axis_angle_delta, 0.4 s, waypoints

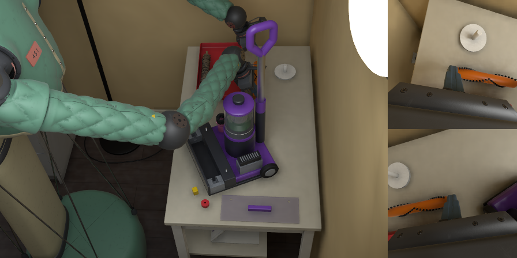R 797 301 67, 42 -3 -91, -8 -100 0, 0. L 815 524 66, 42 -4 -91, -8 -100 0, 0. Base. Camera 692 -1118 1652, -7 62 -78, 100 1 -8

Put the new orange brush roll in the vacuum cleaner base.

right position: -0.1 0.6 -1.3
left position: -0.2 -0.4 -1.7
base: 0.0 0.0 0.0
